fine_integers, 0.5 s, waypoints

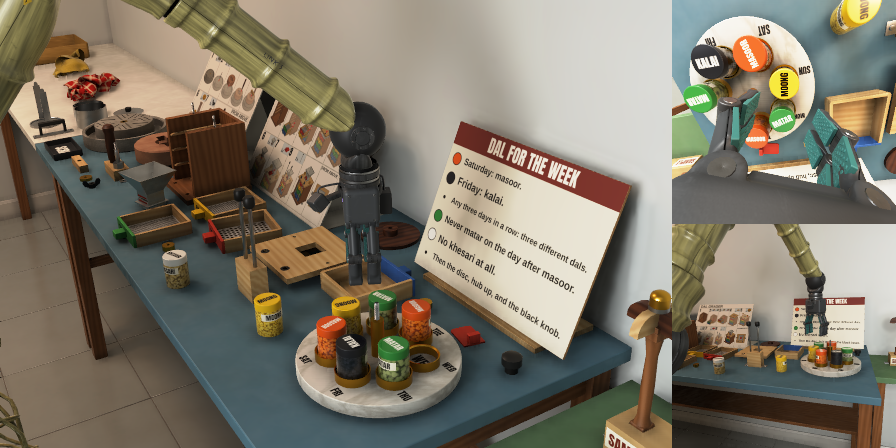R 734 -432 158, 0 -1 -100, 43 90 -1, 70. Base. Camera 176 -1436 757, 41 81 -41, 88 -47 -4
73434,-43169,15812,6973,30585,-112,7006,0,0,0

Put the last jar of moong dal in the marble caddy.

61208,-29932,9788,119,31416,-78,7009,12,0,2
